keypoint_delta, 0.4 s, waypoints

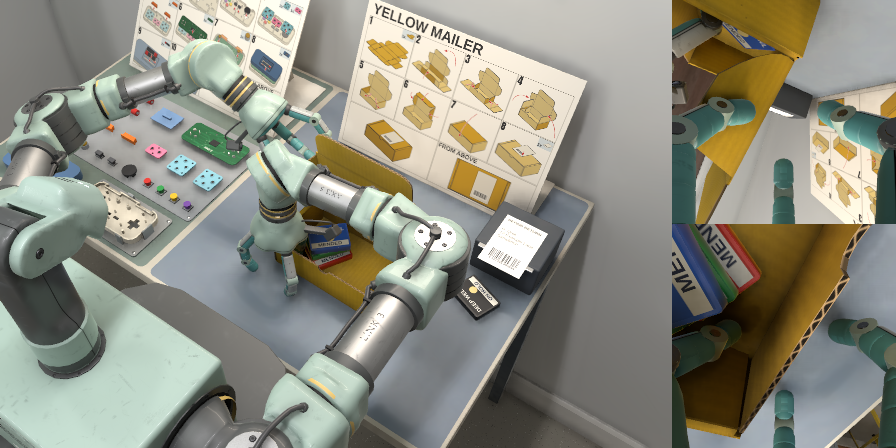R -100 996 708, -4 100 -5, -62 -6 -78, 77, tips 0 -46 146, 41 23 146, -41 24 146. L -43 873 857, 73 57 -37, -12 65 75, 58, tips 0 38 147, 32 -15 146, -32 -19 146. Base. Camera 1015, 0 78 63, 100 0 0

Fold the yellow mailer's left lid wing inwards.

R502510502498503498492495489t500492502i500500500m500500500 L510497491497503496496495490t500501500i503493501m500500500 B500500500
